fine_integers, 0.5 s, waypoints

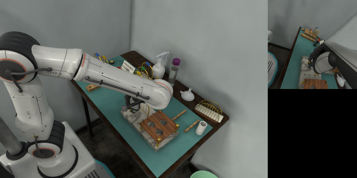R 439 -57 142, 3 9 -99, 36 93 10, 0, tips 22 55 176, 34 84 178, 9 67 176, -14 61 79, -31 60 72. Base. Camera 44 -465 808, 51 52 -69, 75 -66 5
43905,-5747,14157,5685,30711,1552,0,2177,5456,17599,3360,8371,17842,862,6680,17605,-1447,6099,7947,-3123,5964,7233,0,0,0

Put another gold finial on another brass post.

44632,-13162,13071,8800,29968,1365,43,2407,6381,17333,3164,7378,17542,854,6412,17505,-1479,6146,7911,-3030,5885,7237,-3,0,0
